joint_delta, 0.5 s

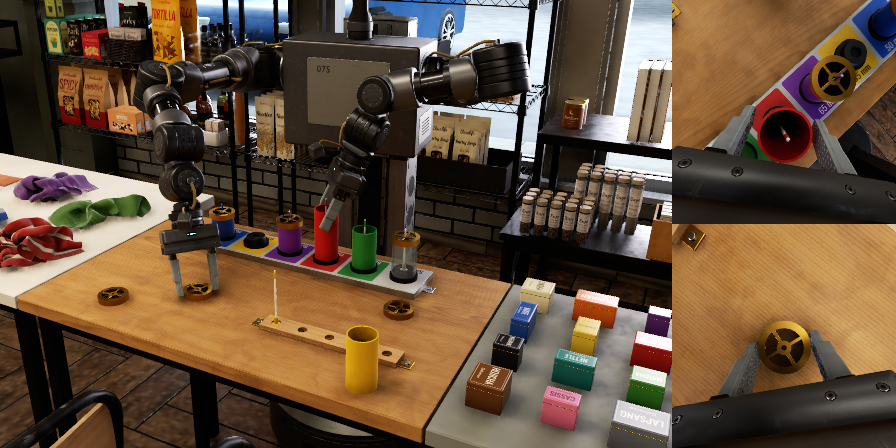R joints 93 15 -112 69 -50 6 103, 688 -104 19, 26 27 -93, 71 -70 0, 58. L joints 107 27 -107 125 -54 -8 126, 472 77 115, 21 -37 -91, -87 -50 0, 66. Torso joints 656. Base. Camera 1736 604 669, -86 -34 -38, -37 93 1

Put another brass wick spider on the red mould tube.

R564505543655445473576492 L570502517425485614488460 T501 B500500500
